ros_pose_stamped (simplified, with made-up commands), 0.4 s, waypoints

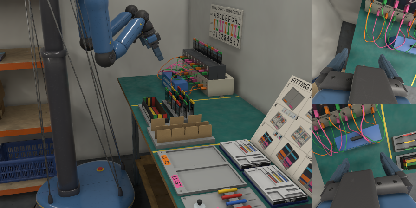R 418 -35 212, 39 -3 -92, -13 -99 -3, 94. L 437 271 215, 40 0 -92, 1 -100 0, 94. Base. Camera -134 -1775 622, 28 89 -35, 96 -30 -1
right_pose: {position: {x: 0.4184, y: -0.0353, z: 0.2120}, orientation: {x: -0.977, y: 0.064, z: -0.202, w: 0.000}}
right_gripper: {position: 0.0935}
left_pose: {position: {x: 0.4370, y: 0.2712, z: 0.2146}, orientation: {x: 0.979, y: 0.007, z: 0.202, w: 0.000}}
left_gripper: {position: 0.0940}
base: {forward: 0.0000, left: 0.0000, turn_left: 0.000}

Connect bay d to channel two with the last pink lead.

right_pose: {position: {x: 0.4142, y: -0.0391, z: 0.2126}, orientation: {x: -0.977, y: 0.062, z: -0.202, w: -0.008}}
left_pose: {position: {x: 0.4324, y: 0.2736, z: 0.2165}, orientation: {x: 0.981, y: 0.007, z: 0.193, w: -0.002}}
base: {forward: -0.0001, left: 0.0000, turn_left: 0.000}
